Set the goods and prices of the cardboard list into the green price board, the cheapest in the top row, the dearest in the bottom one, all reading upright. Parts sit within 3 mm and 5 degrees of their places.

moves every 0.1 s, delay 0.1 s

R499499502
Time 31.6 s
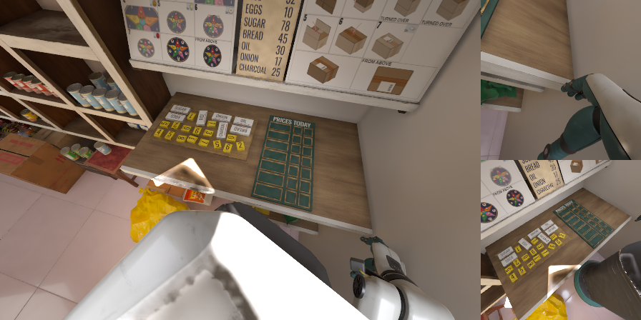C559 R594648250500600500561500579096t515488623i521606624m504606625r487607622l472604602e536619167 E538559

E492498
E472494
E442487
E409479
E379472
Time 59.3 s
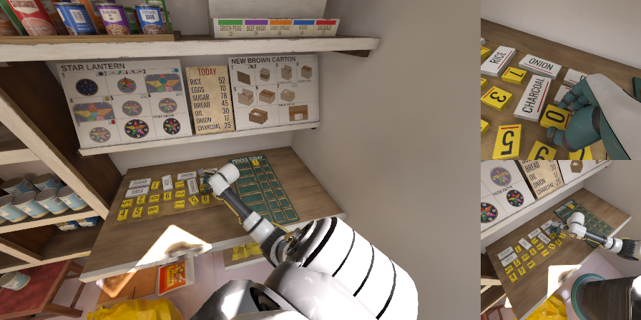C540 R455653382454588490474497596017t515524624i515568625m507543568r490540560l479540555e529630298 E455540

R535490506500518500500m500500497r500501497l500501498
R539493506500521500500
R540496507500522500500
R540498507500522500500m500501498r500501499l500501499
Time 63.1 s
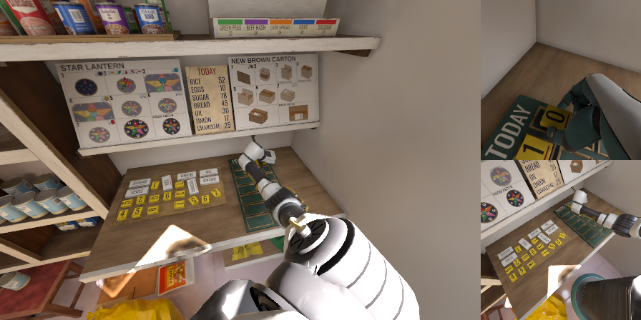C540 R535653432491589545598498522018t515524624i515568625m507545563r490542556l478541551e533611323 E455540

R499506503
R501507498
R500506498
R500505498
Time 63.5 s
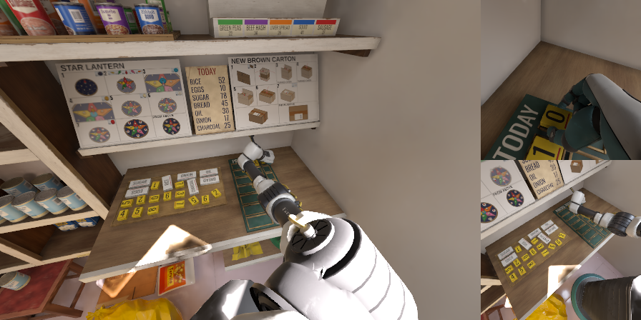C540 R535656435491589546597498522018t515524624i515568625m507545563r490542556l478541551e527608327 E455540

R500502498
R500500498
hold
hold
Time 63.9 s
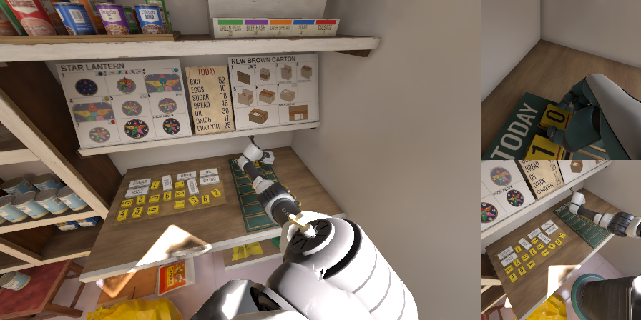C540 R535657435491588546597498522018t515524624i515568625m507545563r490542556l478541551e527608327 E455540

Rt500509498i502491498
Rt500503500i501497500
Rt500499500i500501500
Rt500497500i499503500
hold
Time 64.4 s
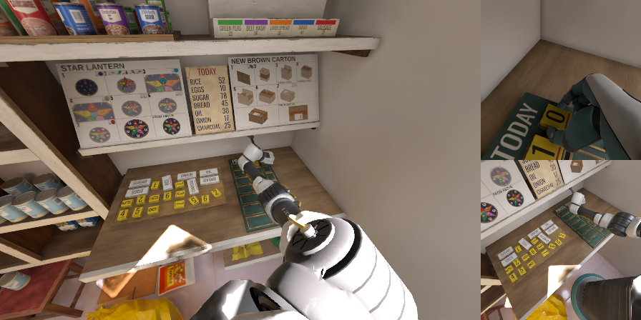C540 R535657435491588546598498522019t515523624i515569625m507545563r490542556l478541551e526608327 E455540

Ri500502500
hold
R500495498t500498500i500501500
R500490498
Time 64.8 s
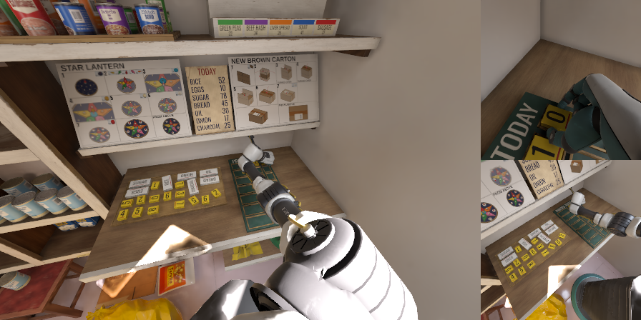C540 R535657435491589546598498522022t515522624i515571625m507545563r490542556l478541551e526608327 E455540

R500486498
R500484497i500501500m500499503r500499502l500499502
R504487486m500499506r500499504l501497503
R507490472i500501500m500500506r501497505l501498505
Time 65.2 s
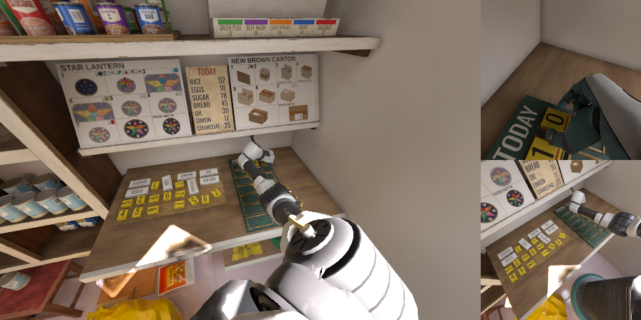C540 R535654434491589546598498522023t515520624i515572625m507545564r490542556l478541552e528608326 E455540

R510493457m500500506r500499506
R512493449m500499505
R509493447500498500500m500499504r500501503l500500502
R502492452500496500500r500500502
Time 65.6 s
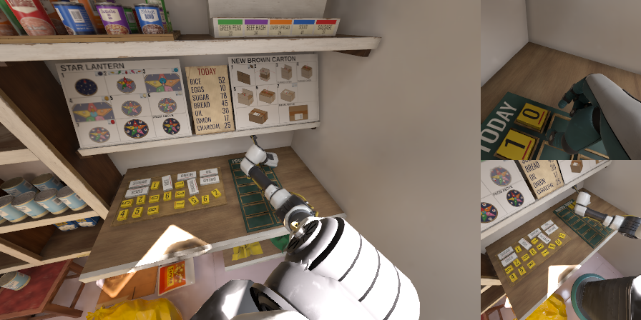C540 R538651421492588546598498522024t515520624i515573625m507544572r490540563l479539557e545615317 E455540

R489492465500491500500r500500502l500500502
R472492485500485500500
R457493501499480500500
R450493508499478500500l501500501
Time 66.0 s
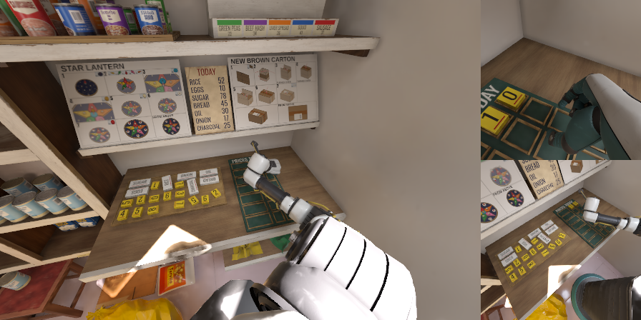C540 R534649408487588545595497532023t515520624i515573625m507543574r490540565l478539559e558616309 E455540

R450494510500478500500
R451495509501478500500
R452496508500478501500
R452497508500478501500
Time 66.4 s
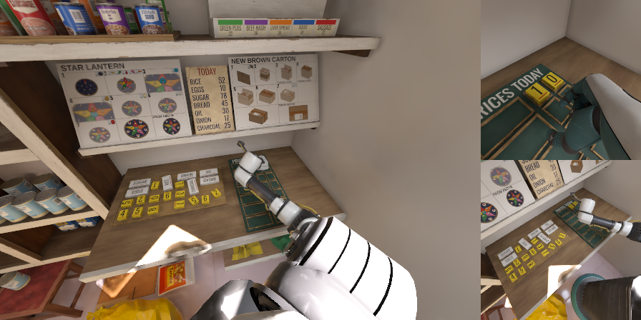C540 R516647411475588539581497558023t515520624i515573625m507543574r490540566l479539560e549620309 E455540

R452499508500478501500
R451501509501478500500
R451502509501478500500
R451503509501478500500
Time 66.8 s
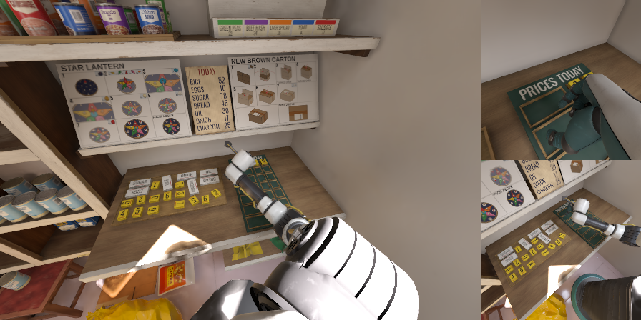C540 R497648414464588530561498579023t515520624i515573625m507543574r490540566l479539560e538622310 E455540

R455503507500480501500
R460503506500482501500
R472502504500487500500
R485500502501493500500
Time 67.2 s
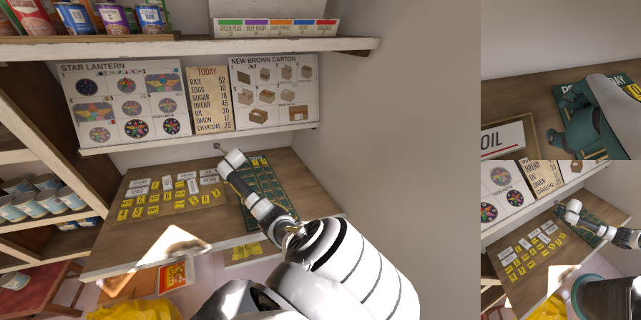C540 R480649417457588519538498592023t515520624i515573625m507543574r490540566l479539560e527621313 E455540

hold
hold
hold
hold
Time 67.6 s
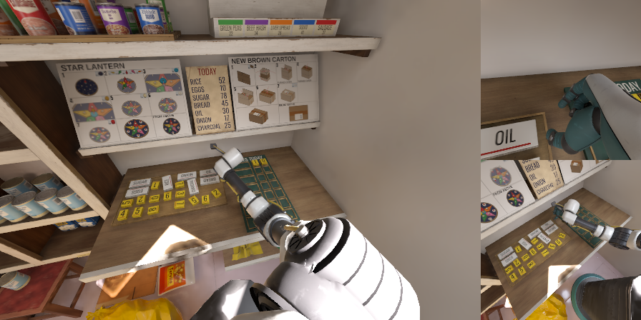C540 R476650418456588517532498595023t515520624i515573625m507543574r490540566l479539560e524620314 E455540

hold
B499501506
B498502518
B497503534
B496504548
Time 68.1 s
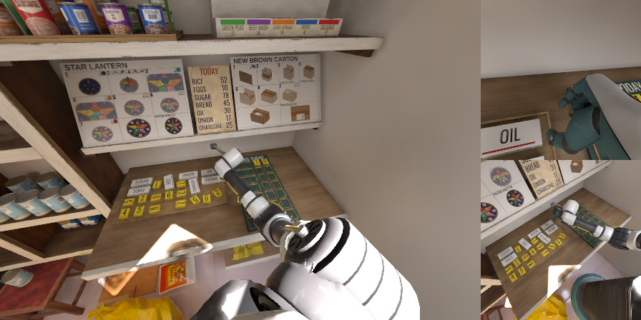C540 R476650418456588517532498595023t515520624i515573625m507543574r490540566l479539560e524620313 E455540

R499498498 B494505560
B493505568
B493506574
B493506577
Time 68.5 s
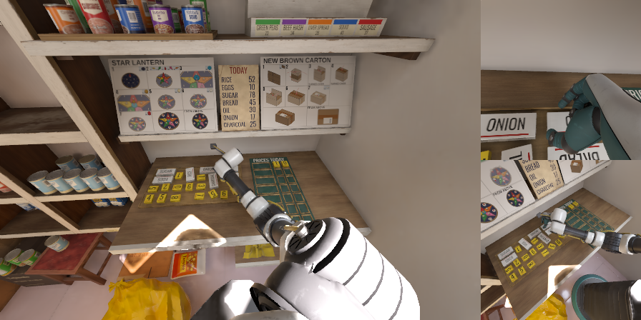C540 R476650418456588517532498595023t515520624i515573625m507543574r490540566l479539560e524620313 E455540

B492506577
B492506574
B493506567
B495505559
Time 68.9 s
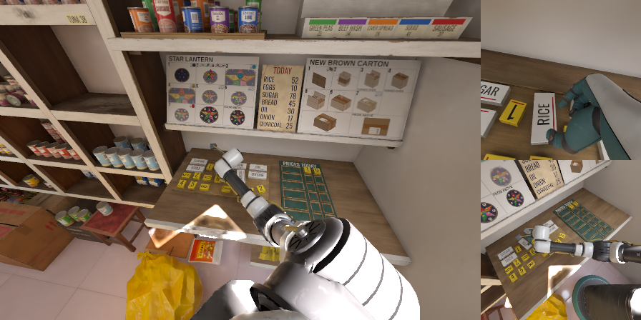C540 R476650418456588517532498595023t515520624i515573625m507543574r490540566l479539560e524620314 E455540

B496503548
B497502533
B498502518
hold
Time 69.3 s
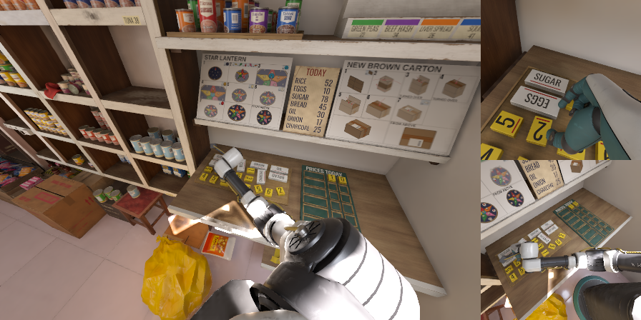C540 R476650418456588517532497595023t515520624i515573625m507543574r490540566l479539560e525620314 E455540

hold
hold
hold
hold
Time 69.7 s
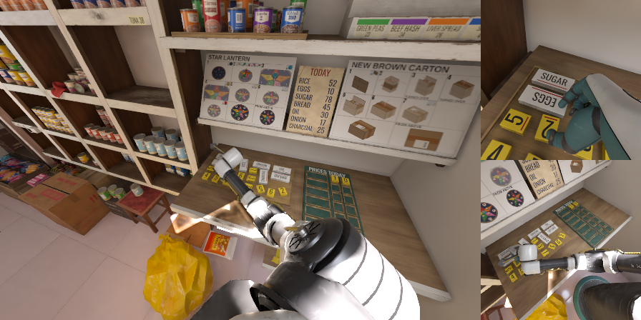C540 R476650418456588517532498595023t515520624i515573625m507543574r490540566l479539560e524620314 E455540

R495499507t499495500i500505500
R491500516
R486501525t500496500
R485503528
R486504525
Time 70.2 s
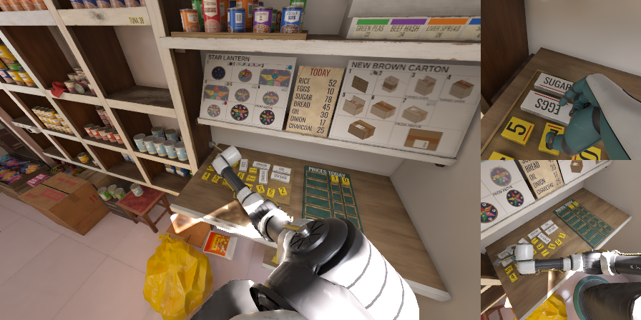C540 R473651424456588517532498595030t515516624i515578625m507543574r490540566l479539560e518617318 E455540

R489506519
R494508509
R498509502
R501509498
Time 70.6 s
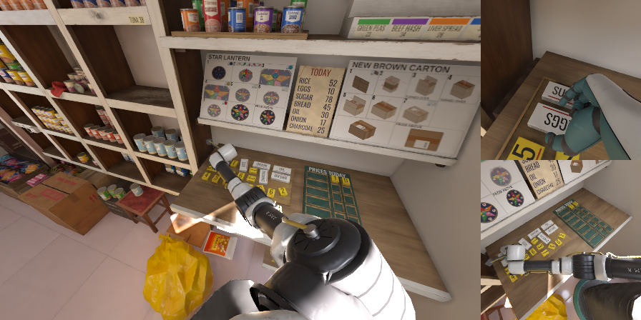C540 R469654432456588517532498595031t515515624i515578625m507543574r490540566l479539560e509609323 E455540

R501508498
R500506498
R500504498
R500502498
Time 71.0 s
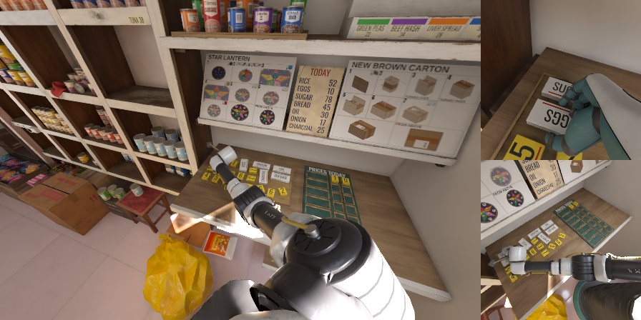C540 R469658432456588517532498595031t515515624i515578625m507543574r490540566l479539560e508608323 E455540

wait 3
Rt500500501
hold
R499497498
hold
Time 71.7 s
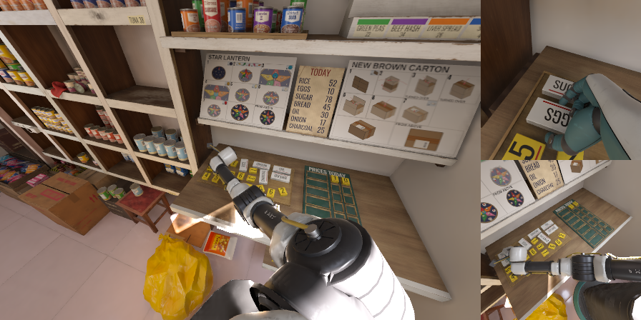C540 R469659432456588517532498595031t515515625i515578625m507543574r490540566l479539560e507608323 E455540

hold
R500498498t500506500i500495500
hold
Ri500495500
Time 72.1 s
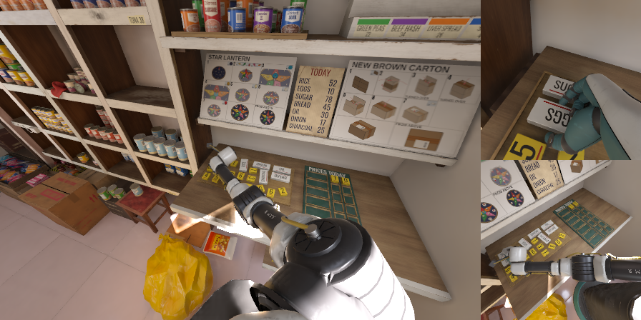C540 R468659432456588517532498595029t515516625i515577625m507543574r490540566l479539560e507608323 E455540

Rt500503499i501498500
Rt500507498i501494499m500500499r500500498l500500498
Rt500511498i501489498m500500497r500500497
R500495498t500511498r500500497l501500497
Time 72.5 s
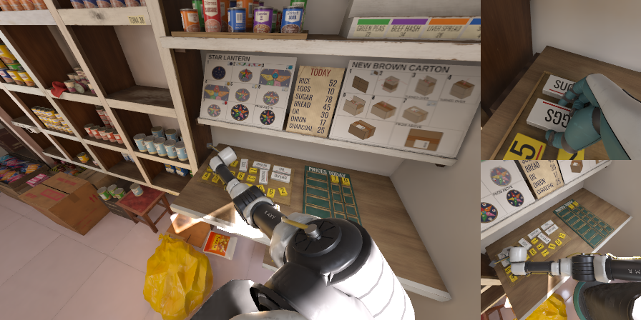C540 R468659432456588517532498595025t515519624i515575625m507543574r490540565l479539559e507608323 E455540

R500491498t500512498i501489498m500500497r500500497
R501486498t501512498m500500497r500500497l501501497
R501482499m500500497r500500497
R504480492500502500500m500500497r500500497l500500498
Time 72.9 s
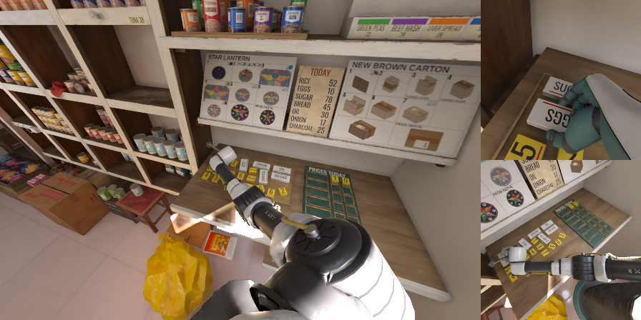C540 R468657432456588517532498595024t515520624i515574625m507544569r490540562l479539556e508609323 E455540

R510481480500506500500m500500497r500501497l500500498
R518486465500512499500
R524490455500516500500m500500497r500501498l500501498
R528495449499518500500
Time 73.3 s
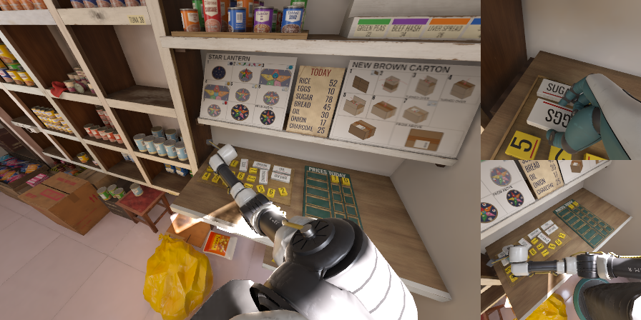C540 R472650426458588521539497592024t515520624i515574625m507544566r490541558l479540553e515615318 E455540

R529498447499519500500
R529499447500520500500m500501499r499501499l500501499
R528499448500519500500
R528499447500519500500
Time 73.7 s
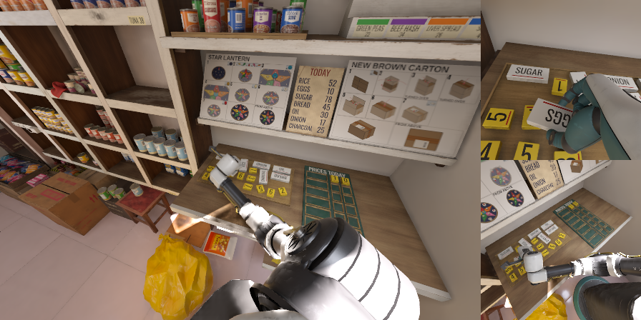C540 R483649407464588530561498580024t515520624i515574625m507544563r490541557l478541551e526626305 E455540

R528499447499519500500
R528499447499520500500
R528499447499520500500
R528499447500520499500
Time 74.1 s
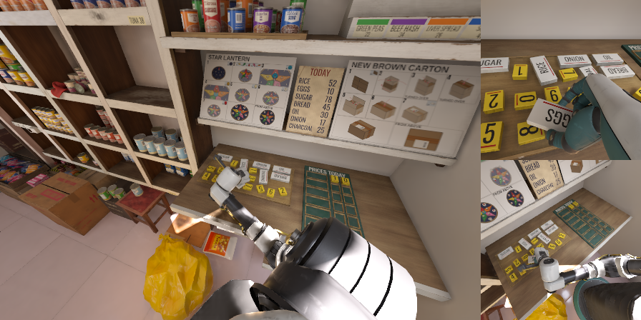C540 R494649388472588538578498562024t515520624i515574625m507545563r490542556l478541551e533632292 E455540

R528499448500520499500
R527500449499519499500
R527500449499519500500
R525500453499518500500
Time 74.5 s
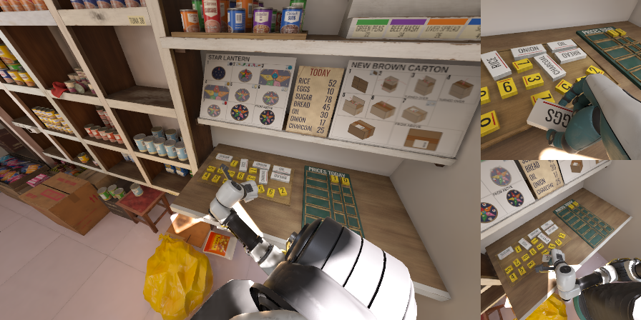C540 R505649369483588544592498540024t515520624i515574625m507545563r490542556l478541551e536636278 E455540

R521499459500516500500
R514499471500511499500
R507500485
R501500496499502500500
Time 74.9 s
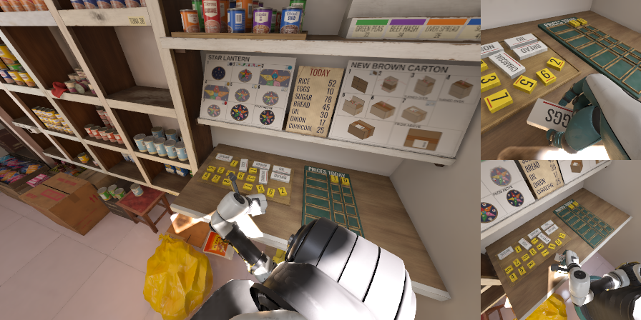C540 R514649354492588546598498521024t515520624i515574625m507545563r490542556l478541551e537637267 E455540

hold
hold
R499505500500500499500
R498511501500501499500
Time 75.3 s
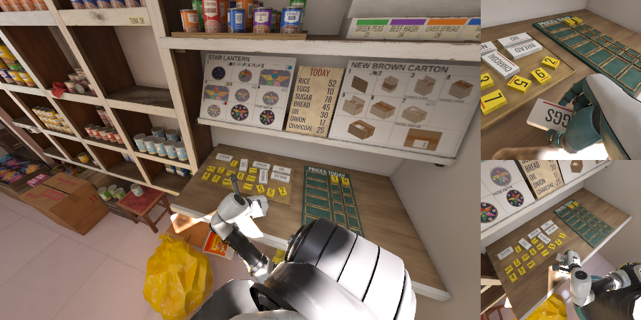C540 R514649353493589546598498519024t515520624i515574625m507545563r490542556l478541551e537637266 E455540

R498515502
R498514502501501500500
R499513501
R499512500
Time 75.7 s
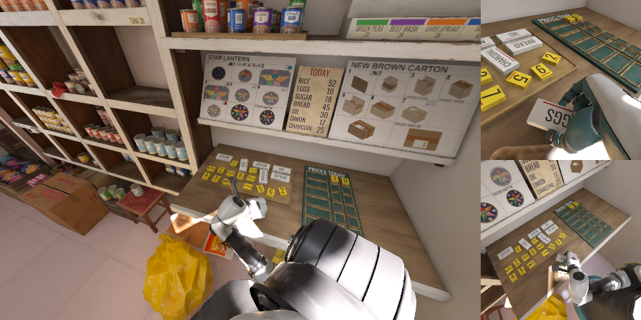C540 R514654354494588546598497518024t515520624i515574625m507545563r490542556l478541551e537637266 E455540

R499510500
R499509499t502511498r500501499
R499507499
R499505499
